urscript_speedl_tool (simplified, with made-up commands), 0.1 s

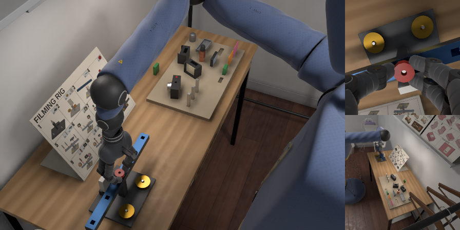R -166 1010 687, 1 100 0, -69 0 -72, 18, tips 0 -21 177, 15 19 178, -15 20 178. Base. Camera 1156, 0 73 68, 100 0 0

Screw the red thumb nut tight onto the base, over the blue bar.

speedl(in_tool([0.000, 0.009, -0.003, -0.07, -0.04, 1.82]), a=5)
rq_move(250)
set_thumb([0.000, 0.000, 0.000])
set_index([0.000, 0.000, 0.000])
set_middle([0.000, 0.000, 0.000])
set_base([0.000, 0.000, 0.00])
